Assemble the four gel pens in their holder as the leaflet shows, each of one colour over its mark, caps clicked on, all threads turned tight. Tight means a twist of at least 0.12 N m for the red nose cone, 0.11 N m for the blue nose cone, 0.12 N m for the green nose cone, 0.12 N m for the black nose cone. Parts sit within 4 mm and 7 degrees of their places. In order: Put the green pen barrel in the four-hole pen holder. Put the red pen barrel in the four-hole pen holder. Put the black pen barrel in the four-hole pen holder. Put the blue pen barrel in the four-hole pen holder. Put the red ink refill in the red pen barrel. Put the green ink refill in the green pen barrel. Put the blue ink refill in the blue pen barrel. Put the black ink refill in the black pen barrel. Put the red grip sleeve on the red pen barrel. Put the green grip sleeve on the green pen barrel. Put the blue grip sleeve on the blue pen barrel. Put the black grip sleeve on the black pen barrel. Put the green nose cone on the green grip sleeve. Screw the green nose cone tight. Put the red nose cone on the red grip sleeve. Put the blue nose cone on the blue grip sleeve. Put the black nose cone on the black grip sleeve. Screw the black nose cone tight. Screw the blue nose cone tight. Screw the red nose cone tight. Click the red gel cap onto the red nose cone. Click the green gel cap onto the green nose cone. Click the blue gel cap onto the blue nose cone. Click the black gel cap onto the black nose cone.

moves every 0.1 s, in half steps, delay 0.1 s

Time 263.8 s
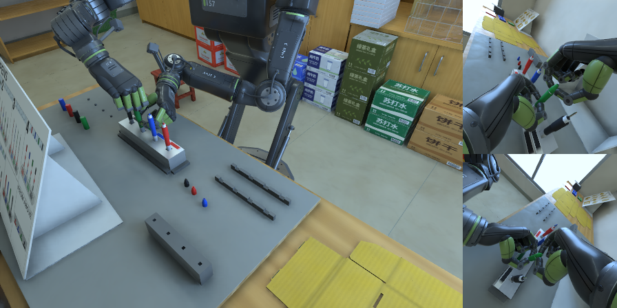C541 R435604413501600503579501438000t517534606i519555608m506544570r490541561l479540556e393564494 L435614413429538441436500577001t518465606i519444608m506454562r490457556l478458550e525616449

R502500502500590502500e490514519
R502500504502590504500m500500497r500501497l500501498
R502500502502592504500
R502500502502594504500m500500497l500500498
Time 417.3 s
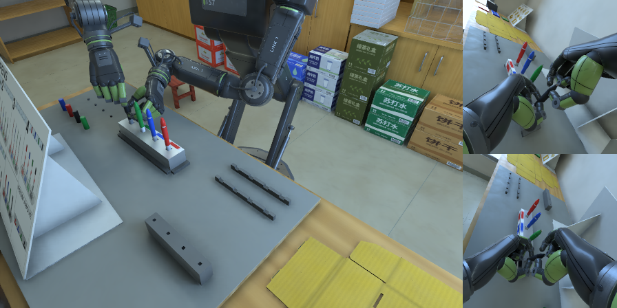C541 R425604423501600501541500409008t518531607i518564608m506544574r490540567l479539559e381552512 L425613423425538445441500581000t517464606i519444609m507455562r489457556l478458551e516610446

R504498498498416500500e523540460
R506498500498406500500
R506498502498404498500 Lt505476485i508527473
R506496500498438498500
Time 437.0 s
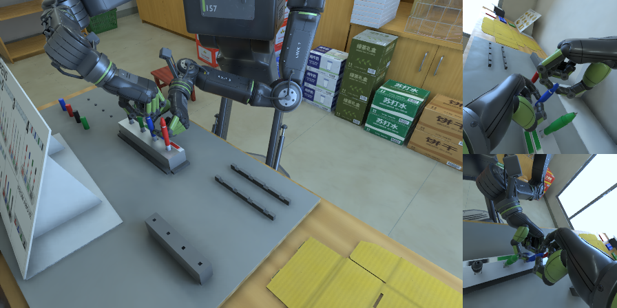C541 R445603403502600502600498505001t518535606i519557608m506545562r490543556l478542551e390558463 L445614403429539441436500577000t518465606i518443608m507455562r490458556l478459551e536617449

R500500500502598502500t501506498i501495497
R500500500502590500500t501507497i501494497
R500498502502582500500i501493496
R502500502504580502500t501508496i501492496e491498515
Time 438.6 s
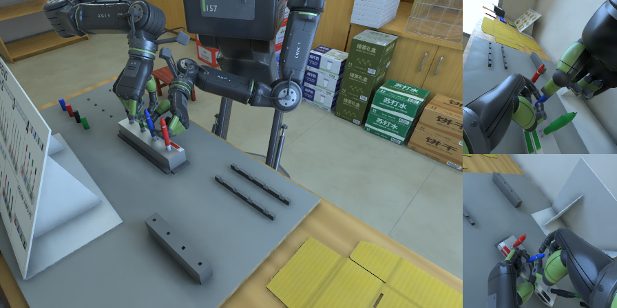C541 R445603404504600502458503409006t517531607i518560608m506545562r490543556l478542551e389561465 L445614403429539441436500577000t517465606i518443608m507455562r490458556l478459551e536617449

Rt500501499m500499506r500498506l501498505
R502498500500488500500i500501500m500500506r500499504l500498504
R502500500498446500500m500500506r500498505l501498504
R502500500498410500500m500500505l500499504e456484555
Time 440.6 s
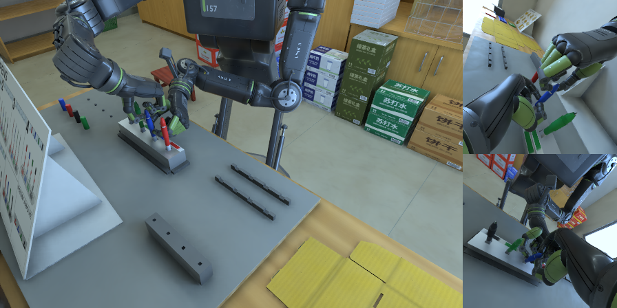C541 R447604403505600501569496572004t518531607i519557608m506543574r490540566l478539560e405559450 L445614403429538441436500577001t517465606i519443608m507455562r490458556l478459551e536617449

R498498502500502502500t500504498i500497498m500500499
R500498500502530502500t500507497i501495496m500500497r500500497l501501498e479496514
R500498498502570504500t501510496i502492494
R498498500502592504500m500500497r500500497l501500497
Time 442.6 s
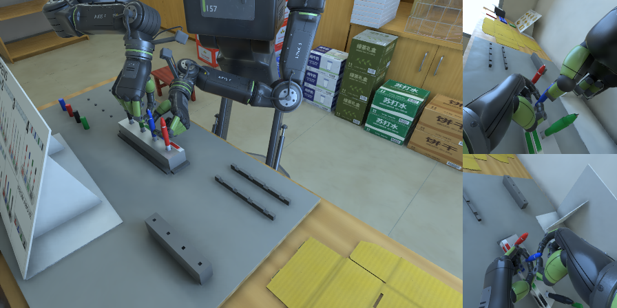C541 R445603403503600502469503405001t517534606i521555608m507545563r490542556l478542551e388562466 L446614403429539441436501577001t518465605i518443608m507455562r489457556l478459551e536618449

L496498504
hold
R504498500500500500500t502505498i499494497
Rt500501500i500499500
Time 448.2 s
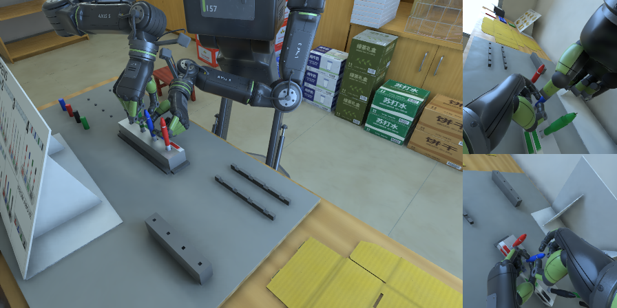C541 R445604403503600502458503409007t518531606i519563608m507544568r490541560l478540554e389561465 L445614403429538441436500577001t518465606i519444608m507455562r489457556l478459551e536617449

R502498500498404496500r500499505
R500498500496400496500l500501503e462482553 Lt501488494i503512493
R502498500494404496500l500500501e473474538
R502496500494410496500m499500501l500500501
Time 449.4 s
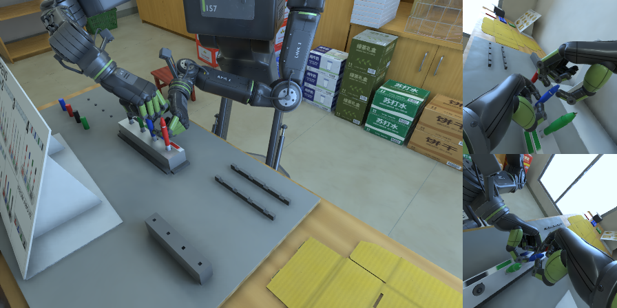C541 R445604403503600501600497495007t518531606i518563608m507543574r490540566l478539559e388561466 L445614403429539441436500577001t518465606i518444608m507455562r489457556l478459551e536617449

R504496504498388498500
R504496504498400500500i501494499e577482434
R502498502498440502500i501494499
R500498502500478502500
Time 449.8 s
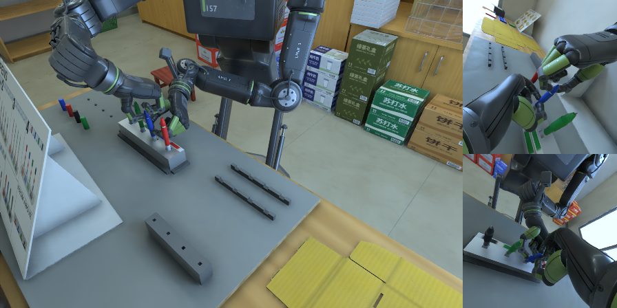C541 R446604403505600502574495567004t518531606i519557608m507543574r490540566l478539559e403560451 L445614403429538441436500577001t518465606i519444608m507455562r489457556l478459551e536617449

R498498502500496502500t500501500i500499500
R500498502500508502500t500505498i500497497m500500499r500500499l501501499
R500500500502544504500t500508496i501493495m500500497r500500497l501501497
R500500500502578502500t501509496i502492495e442508544
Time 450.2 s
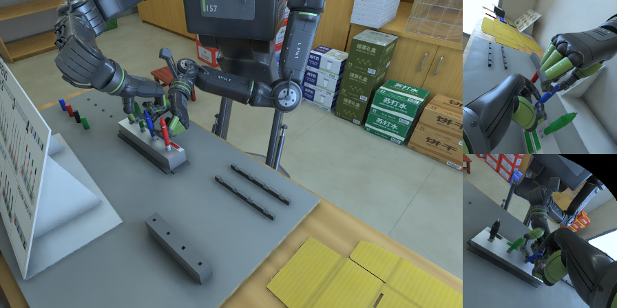C541 R446604404504600502569496573002t518532606i519555608m507543574r490540566l478539559e405559450 L445614403429538441436500577001t518465606i519444608m507455562r489457556l478459551e536617449

R498498502502594502500m500500497r500500497l501500497
R498500502504596502500m500500497r500500497
R500500500504598502500m500500497l500500498
R500500502502598502500i500491495m500500497r500500497l500500498
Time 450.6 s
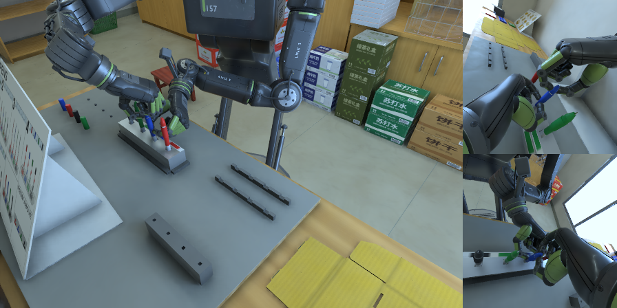C541 R446604403502600502598497519000t517534606i520555608m507543570r490540562l479540555e393561461 L445614403429538441436501577001t518465606i519444608m507455562r489457556l478459551e536617449

R500500502502596502500e449490564
R502500502502596502500m500500497r500501497l500501498
R502500502502592502500
R504500504502586500500m500500497r500501498l500501498
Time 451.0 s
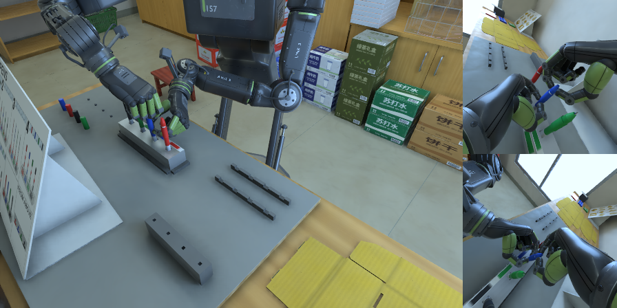C541 R445604403502600502587500450000t517534606i519555608m507544567r490540559l479540553e382559474 L445614403429538441436501577001t518465606i519444608m507455562r489457556l478459551e536618449

R504500504502584502500e491500515
R502500502502586502500
R502500502502592502500m500501499r500501499l500501499
R504500504502594504500
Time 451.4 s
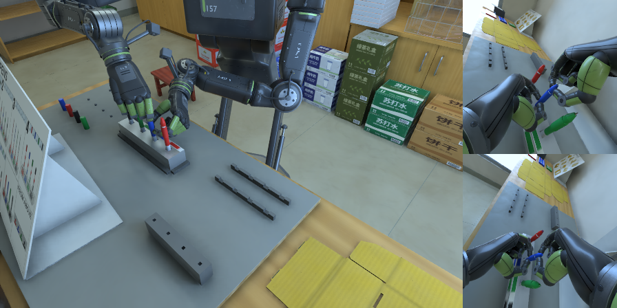C541 R444604403502600502541501409000t517534606i519555608m507544564r490541557l478541551e380558477 L445614403429538441436500577001t518465606i519444608m507455562r489457556l478459551e536618449

R504500504502596504500
R504500502502596504500m500501499r500502499
R504500502502572502500
R504500500502534502500
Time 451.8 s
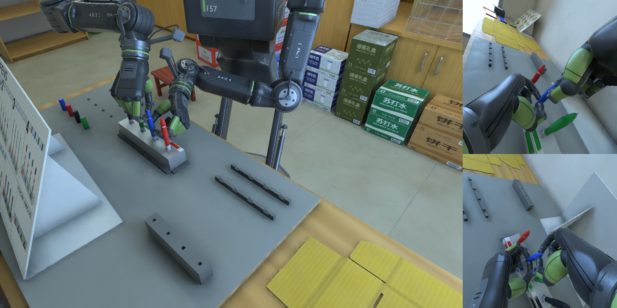C541 R444603404503600502472503404001t517534606i519555608m507545563r490542556l478542551e386560468 L445614403429539441436500577001t518465606i519444608m507455562r489457556l478459551e536618449

hold
R504500502500502502500
R504500502
Rt502506497
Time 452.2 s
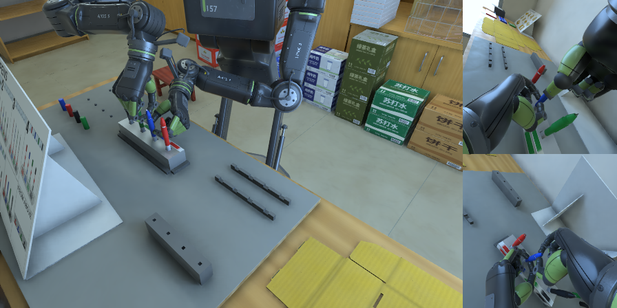C541 R444603403503600502458503409001t517534606i519555608m507545563r490543556l478542551e389561465 L445614403429539441436500577001t518465606i519444608m507455562r489457556l478459551e536618449

Rt501503498i501496498
Rt500499500i500501500
Rt500497500i500502500
Rt500495502i499504500
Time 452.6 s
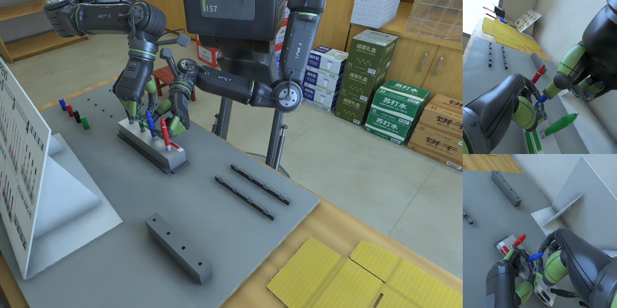C541 R444604404503600502458503409001t517534606i519556608m507545563r490543556l478542551e389561465 L445614403429539441436500577001t518465606i519444608m507455562r489457556l478459551e536618449

Rt500496500i499504500
Rt500499500
Rt501501499i500503499m500499504r500499502l500499501
Rm500499506r500498506l501498505
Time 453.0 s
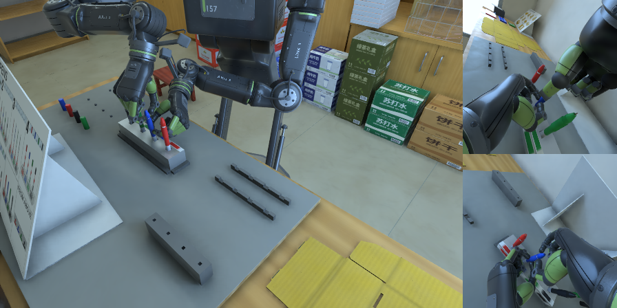C541 R445604404503600502458503409008t517529606i518561608m507545563r490543556l478542551e389561465 L445614403429539441436500577001t518465606i519444608m507455562r489457556l478459551e536618449

R502498500500472500500m500500506r500499504l500499504e482492519
R502498500498428498500i500501500m500500506r500497504l501499506
R502496500496402496500m500499505r500498504
R502496500496398496500m500499504l501499504e462482553
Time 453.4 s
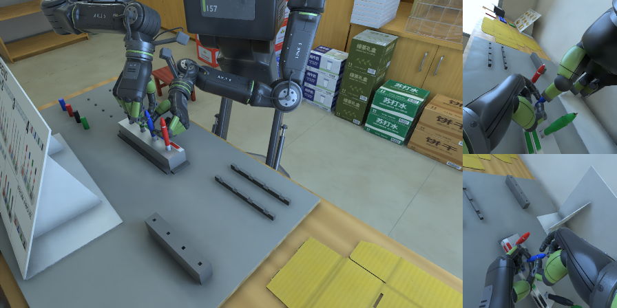C541 R445604403502600503480503402008t518531606i518563607m507544570r490541561l478540555e385560469 L445614403429538441436500577001t518465606i519444608m507455562r489457556l478459551e536617449

R502496498496404498500e471474538
R502496498494410496500r500500502
R502498498496414496500
R502498500496416496500r500501501
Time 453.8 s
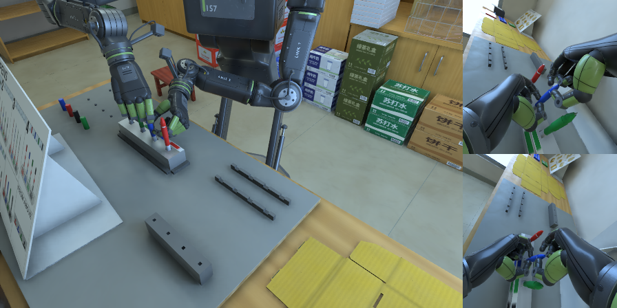C541 R445604403502600502549501413007t518531606i518563607m507543573r490539565l479539559e380556477 L445614403429538441436500577001t518465606i519444608m507455562r489457556l478459551e536617449

R504496500496416496500
R504496500496412498500
R506498500496404498500
R506498502496396498500
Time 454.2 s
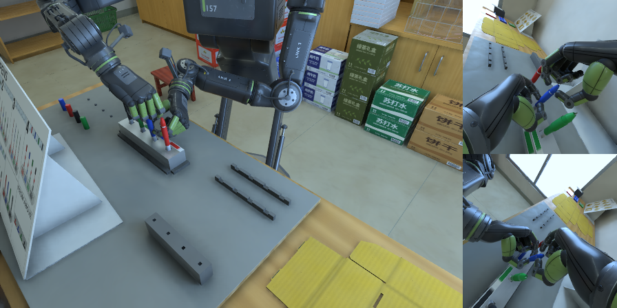C541 R445604403502600502587499451007t518531606i518563607m507543574r490540566l479539559e383559473 L445614403429539441436500577001t518465606i519444608m507455562r489457556l478459551e536617449

R504498502496390498500
R504498502496390498500t500505500i500496500m500500501
R504498502498390498500t500500501
R504496502498398500500t500499500i501495500e577478436
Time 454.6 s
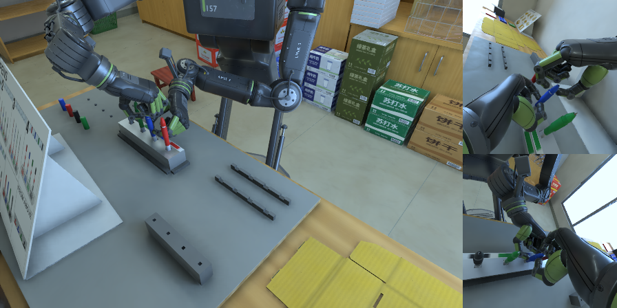C541 R446604403504600501594496535006t518532606i518562607m507543574r490540566l479539559e395561458 L445614403429539441436500577001t518465606i519444608m507455562r489457556l478459551e536617449

R504498502498438500500i501495500
hold
Ri500495500
R500498502500508504500t500501500i500499500
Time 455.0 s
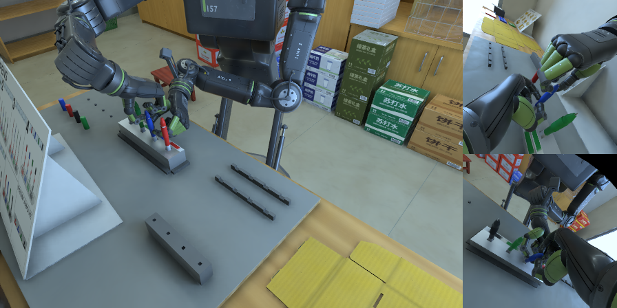C541 R446604403505600502567495574004t518531606i519556608m507543574r490540566l479539559e405559450 L445614403429538441436500577001t518465606i519444608m507455562r489457556l478459551e536617449

R500498500502542504500t500504499i500497498m500500498r500500499l500500499
R498498500502578502500t500508497i501494496m500500497r500500497l500500497
R498498502502594502500t501509496i502493495m500500497e429510561
R498498502502596502500m500500497r500500497l501500497
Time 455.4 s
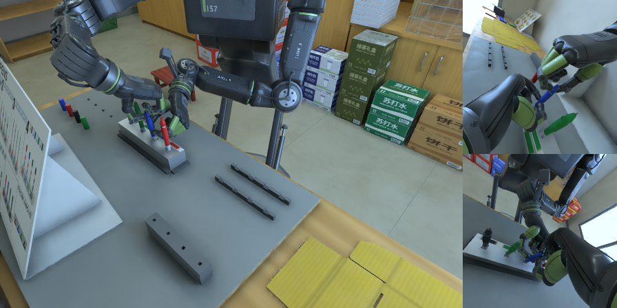C541 R446604403503600502586497551001t517533606i519555607m507543573r490540564l479539558e400560455 L445614403429538441437500577001t518465606i519444608m507455562r489457556l478459551e536617449

R500498500504598502500t502509496i502491495m500500497r500500497l501501498
R500498500504598500500m500500497l501501498
R502498502502598502500i500490495m500500497r500500497l500500498
R502500502502596502500m500500497l500500498e457482557
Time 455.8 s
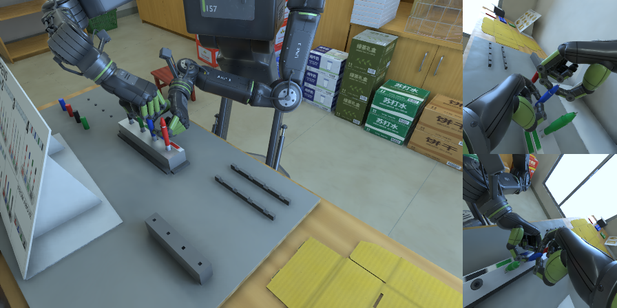C541 R445604403502600502599498483000t517534606i521555608m507544569r491540561l479540555e387561468 L445614403429538441436500577001t517465606i519444608m507455562r489457556l478459551e536617449

R502500502502592502500m500500497r499501497l500500498
R500500502502586502500
R502500502502582502500m500501497l500501498e491500515
R502500504502584502500
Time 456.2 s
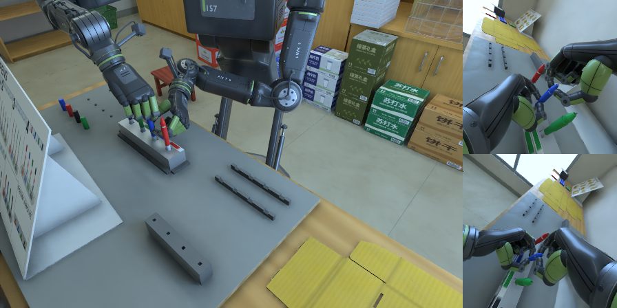C541 R445604403502600502566500425000t517534606i519555608m507544565r490541558l479540553e380557477 L445614403429538441436500577001t517465606i519444608m507455562r489457556l478459551e536617449

R504500504502588502500r500501499l500501499
R504500502502592504500
R504500502504594504500
R504500502504596504500r500502499l500501500
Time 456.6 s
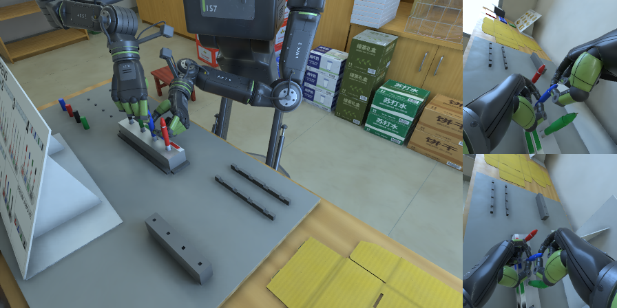C541 R445604403503600502509502400001t517534606i519555608m507545563r490542557l478541551e382559474 L445614403429539441436500577001t518465606i519444608m507455562r489457556l478459551e536617449

R504500502502576504500t501504498i501495498r500501500
R504500502500538502500t501500500i500499500r500499500l500499500
R502500502t500498500i500502500l500499500
Rt500495501i499504499
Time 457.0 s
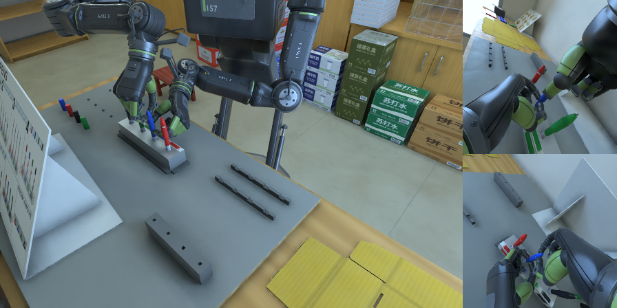C541 R445604403503600502458503409001t517534606i519556608m507545563r490542556l478542551e389561465 L446614403429538441436500577001t518465606i519444608m507455562r489457556l478459551e536617449

Rt500495500i499504499
Rt500497500
Rt501501499i500504500m500499504r500500503l501499502
Rm500499507r500499503l501499505
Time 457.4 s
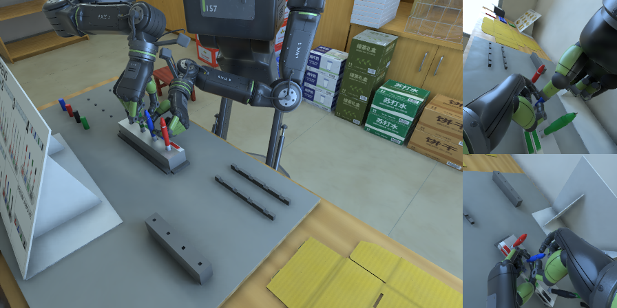C541 R445604403503600502458503409008t516529607i518560608m507545563r490541556l478541551e389561465 L445614403429538441436500577001t518465606i519444608m507455562r489457556l478459551e536617449

R502498500500476500500t501502500i500502500m500499507r500499507l501499505e485490515
R502498500498434500500m499500506
R500498500496406498500m499500504l500500502
R500496502496400496500m500500503r500500502l500500502e462484555
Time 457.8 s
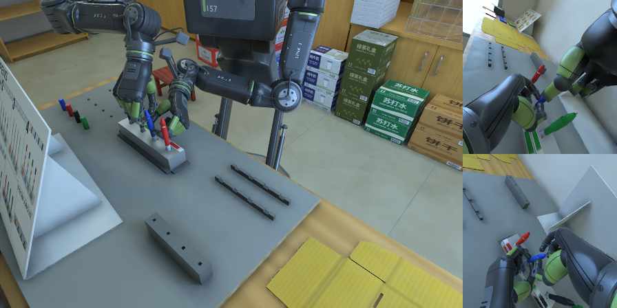C541 R445604403502600502479503402007t517531606i518563608m507543571r490540563l479540556e385560469 L445614403429538441436500577001t518465606i519444608m507455562r489457556l478459551e536617449

R502496500496404496500r500500502e473476538
R504496498496410496500l500500502
R504498498496414496500
R502496498496414496500
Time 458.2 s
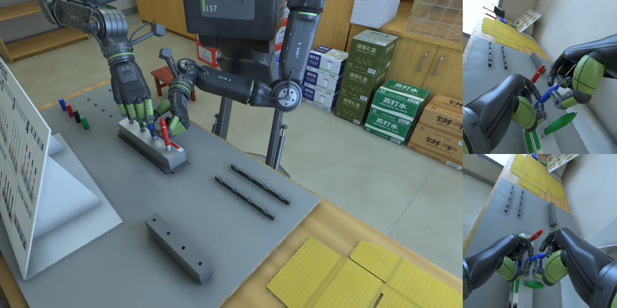C541 R445604403502600503547501412007t518531607i518563608m507543574r490540565l478540558e380556477 L445614403429538441436500577001t518465606i519444608m507455562r489457556l478459551e536617449

R504496500496414496500
R504496500496414498500l501499500
R504498500496406498500
R506498502496396498500
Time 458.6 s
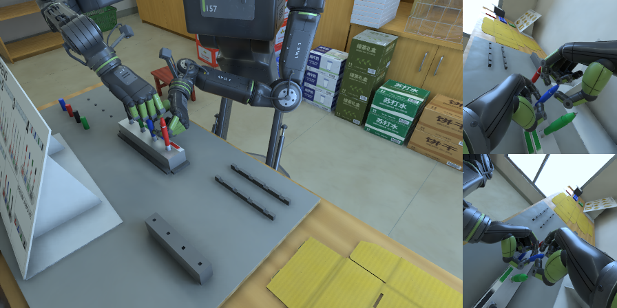C541 R445604403502600502590499457007t518531607i518563608m507543574r490540566l478539559e383559473 L445614403429539441436500577001t518465606i519444608m507455562r489457556l478459551e536617449

R506498502496390496500
R504498502496388498500t500503500i500495500
R504498502496390498500t500501500
R504496504496398500500i501495500e575480436
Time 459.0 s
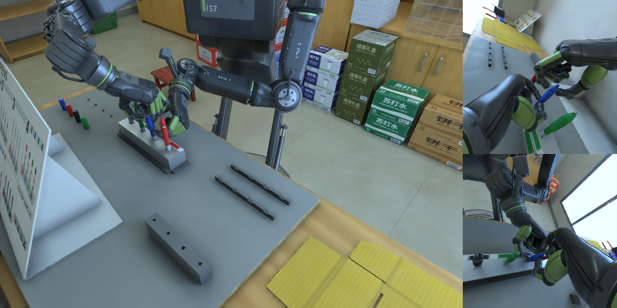C541 R446604403504600501594496533006t518531607i518562608m507543574r490540566l479539559e395561458 L445614403429539441436500577001t518465606i519444608m507455562r489457556l478459551e536617449

R502498504498434502500t500499500i501495500
R502498502500474502500i501495500
Ri500495500
R500498502500506502500t500503499i500499499
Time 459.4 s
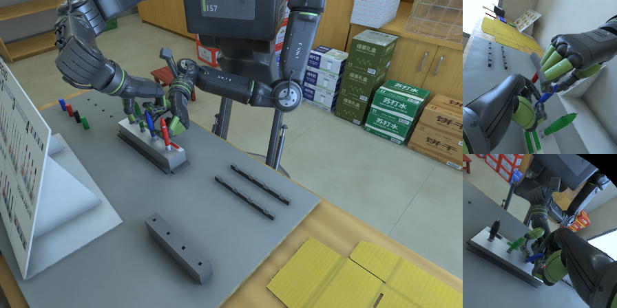C541 R446604404504600502567496574003t518531607i519556608m507543574r490540566l479539559e406559450 L445614403429538441436500577001t518465606i519444608m507455562r489457556l478459551e536617449

R498498500500540504500t500507497i500496497m500500498r500501498l500501498
R498500500502576504500t501510495i502493494m500500497r500500497l500500497
R498500500504594502500i502492495m500500497r500500497l501500497e431510559
R500498500502596502500t501509496i502490495m500500497r500500497l501500498
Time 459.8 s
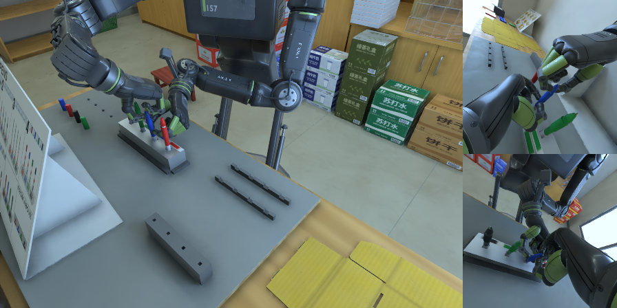C541 R446604403503600502585497553001t518534606i519555608m507543572r490540564l479539558e400560454 L445614403429538441437500577001t518465606i519444608m507455562r489457556l478459551e536617449

R500498502502596502500m500500497r500500497l501501498
R500500502502598502500m500500497r500500497l500500498
R500500502502598502500m500500497r500500497l500500498e449488564
R500500502502596502500
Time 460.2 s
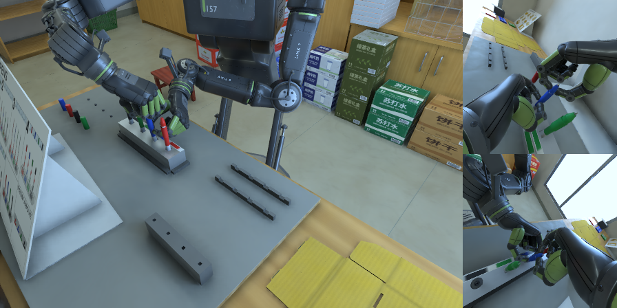C541 R445604403502600502599498485000t517534606i520555608m507543568r491540560l479540555e387561468 L445614403429538441436500577001t518465606i519444608m507455562r489457556l478459551e536618449

R500500502502592500500i501490494m500500497r500501498l500501498
R502500502502586500500
R504500504502586502500e495520516
R504500504502590502500t503509496m500501498r499501499l500501499e506542504
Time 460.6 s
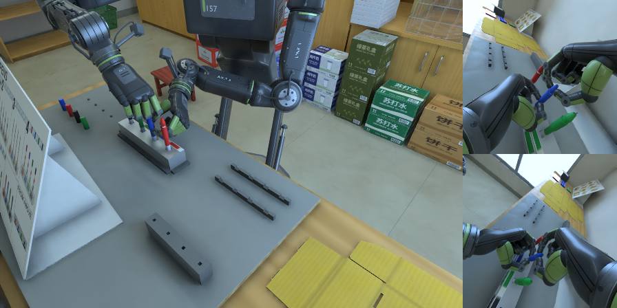C541 R445604403503600502568500427000t517534606i522555608m507543565r491541558l479540552e380557477 L445614403429538441436500577001t517465606i519444608m507455562r489457556l478459551e536618449

R502500502502594502500
R502500502504596504500
R504500502504596504500i498490493m500501499r500501499l500501499
R506500502502596504500e543502439
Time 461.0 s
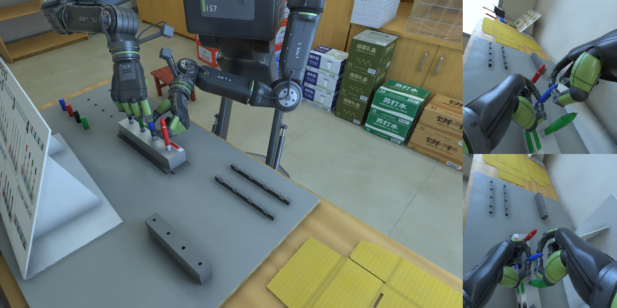C541 R444604403503600502507502400001t516534606i523555608m507544563r490541557l478541552e383563474 L445614403429539441436500577001t517465606i519444608m507455562r489457556l478459551e536617449

R504500502502572504500
R504500502500534502500
R502500502500510502500t504509495r500501499
hold
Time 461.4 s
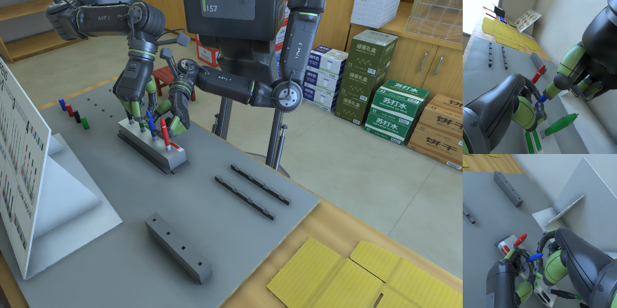C541 R445604403503600502459503409001t516534606i523555608m507545562r490542556l478542551e389564466 L446614403429538441436500577001t518465606i519444608m507455562r489457556l478459551e536617449

Rt504508496
Rt501504498i498494496
Rt499500500i500501500r500499500
Rt499498500i501502500
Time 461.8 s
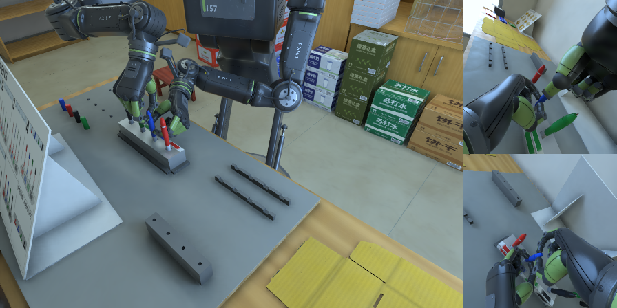C541 R444604404503600502458503409001t518534606i523555608m507545562r490543555l478542551e389564465 L445614403429539441436500577001t518465606i519444608m507455562r489457556l478459551e536617449

Rt500495500i502504500
Rt500495501i501504500
Rt500498500i499505500m500499502r500499502l500499501
Rt500501500i497504500m500499507r500499504l500499503
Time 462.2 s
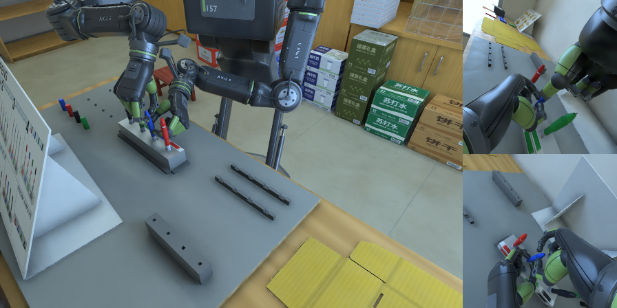C541 R445604404503600502458503409007t517530607i524559608m507545562r490542556l478542551e389564465 L445614403429538441436500577001t518465606i519444608m507455562r489457556l478459551e536617449

Ri497502500m500498507r500499507l501497504
R502498500500472500500t501501500i497501500m500499507l501498505
R502498500498428498500t501501500m500500505r500499503l500499502
R502498500498402496500i498500500m500501504r500500502l500500502e451486562
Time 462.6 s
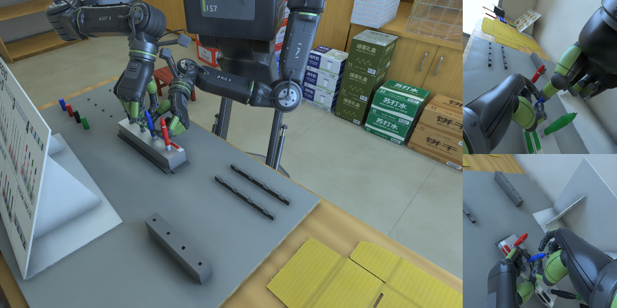C541 R445604403502600502465503406007t517531607i520563608m507543570r490540562l479539555e388563466 L445614403429538441436500577001t518465606i519444608m507455562r489457556l478459551e536617449

R500498500496400496500r500500502l500500502e460476553
R502496500494404496500l501499502
R502496498494410496500r500500502l500500502
R504496498496414496500l500500502
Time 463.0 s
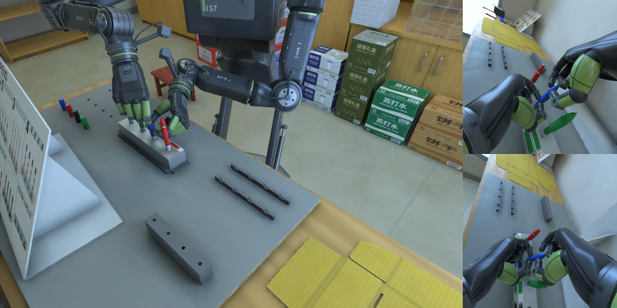C541 R445604403502600503526502404007t518531607i518563608m507544574r490540564l478539557e380560477 L445614403429538441436501577001t518465606i519444608m507455562r489457556l478459551e536617449

R504496498496414498500
R504496500496414498500
R504498500496410496500e527510460
R506498500496400496500
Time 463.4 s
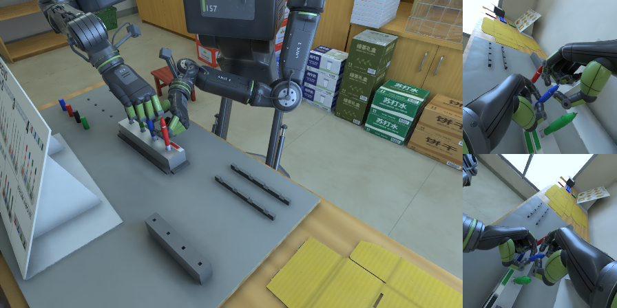C541 R445604403502600502583499445007t518531607i518563608m507544574r490540566l478539560e382560475 L445614403429538441436500577001t518465606i519444608m507455562r489457556l478459551e536617449

R506496500496392498500
R506498504496390498500
R504498504496390498500i500494500e570480423
R504498504496390498500
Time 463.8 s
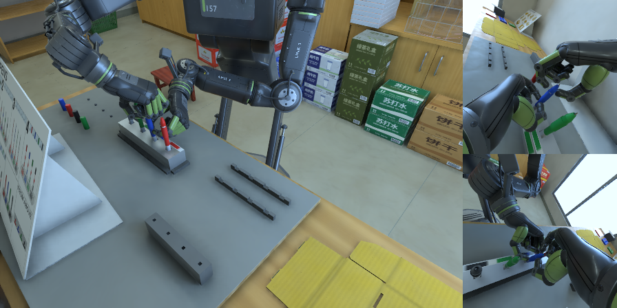C541 R446604403503600501600497508007t518531607i518563608m507544574r490540566l478539560e392562462 L445614403429539441436500577001t518465606i519444608m507455562r489457556l478459551e536617449

R504496502498402500500i500494500
R504498502500442502500i501494500
R500498502i501494500
Rt500502499i500499498
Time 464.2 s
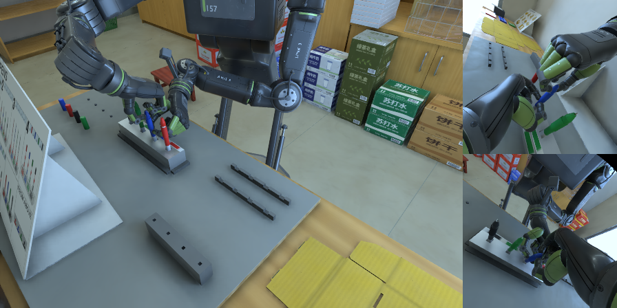C541 R447604403504600502567495574004t518531607i519556609m507544574r490540566l478539560e406559450 L445614403429538441436500577001t518465606i519444608m507455562r489457556l478459551e536617449

R498498502500512502500t500506498i500496496m500500499r500500499l501500499
R500500500500548502500t501509496i502493494m500500497r500500497l501500497e464504525
R500500500502580502500t501509496i502491495
R498498502504594502500t501509496i502490495m500500497r500500497l501500497e431508559
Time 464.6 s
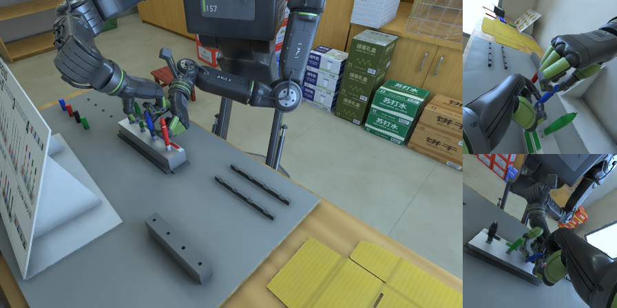C541 R446604403503600502572496569001t517533606i519555608m507544573r490540565l479539559e403559452 L445614403429538441436500577001t518465606i519444608m507455562r489457556l478459551e536617449

R498498502504596502500m500500497r500500497l501500497
R500500502502598502500m500500497
R500500502502598502500t503509495m500500497r500500497l500500498
R500500502502596502500e451486562
